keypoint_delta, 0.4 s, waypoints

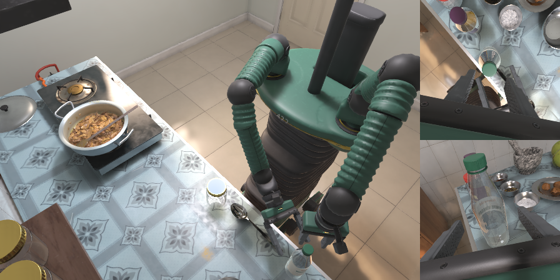R 282 1018 371, 37 42 -83, -91 0 -41, 99. L 301 872 328, 0 100 1, -98 0 18, 55. Base. Camera 1905, 0 77 64, 100 1 0

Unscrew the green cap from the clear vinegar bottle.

R526531442500501499499500500 L500558500500499499500499499 B500500500
